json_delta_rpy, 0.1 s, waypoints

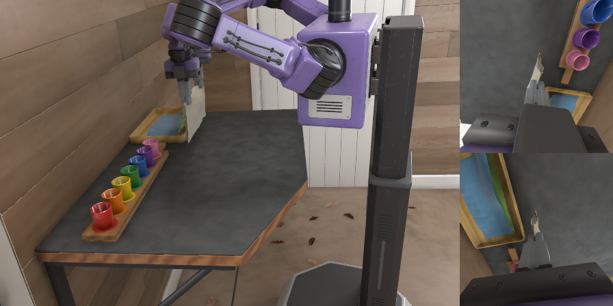R 515 -42 186, -1 0 -100, -97 -24 1, 2. L 473 132 187, 0 0 -100, 97 24 0, 2. Base. Camera -104 1147 540, 37 -83 -42, -93 -37 -8

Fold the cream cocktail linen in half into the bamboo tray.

{"right": {"position": {"x": -0.1, "y": 0.8, "z": 0.2}, "rotation": {"roll": -0.1, "pitch": 0.0, "yaw": -0.3}, "grip": 0.03}, "left": {"position": {"x": -0.3, "y": 1.0, "z": -0.6}, "rotation": {"roll": -0.1, "pitch": 0.0, "yaw": 0.0}}}
